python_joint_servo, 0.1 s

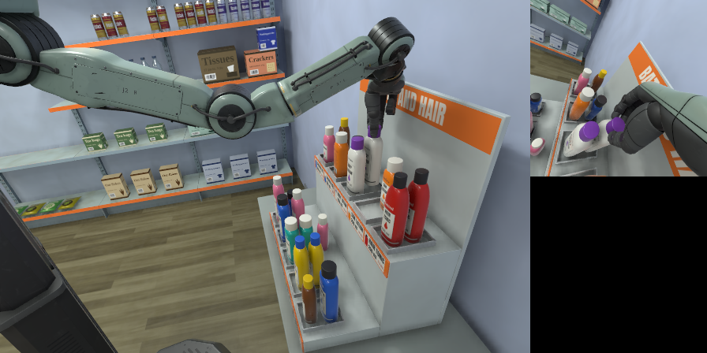R joints 45 60 52 34 -93 -57, 690 -437 444, 2 0 -100, 94 34 2, 24, tips 20 34 148, 32 77 150, 9 77 150, -14 52 67. Torso joints 840. Base. Camera -33 -722 748, 60 62 -50, 66 -74 -12
arm.servo_j([0.784, 1.050, 0.916, 0.585, -1.624, -0.995])
arm.gripper.move(0.024)
arm.move_thumb(0.020, 0.034, 0.148)
arm.move_index(0.032, 0.077, 0.150)
arm.move_middle(0.009, 0.077, 0.150)
arm.move_ring(-0.014, 0.052, 0.067)
torso.move(0.840)
base.move(0.000, 0.000, 0.000)

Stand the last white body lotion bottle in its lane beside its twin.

arm.servo_j([0.784, 1.027, 0.912, 0.585, -1.599, -1.011])
arm.gripper.move(0.009)
arm.move_thumb(0.023, 0.065, 0.137)
arm.move_index(0.029, 0.060, 0.144)
arm.move_middle(0.007, 0.060, 0.143)
base.move(0.000, 0.000, -0.001)
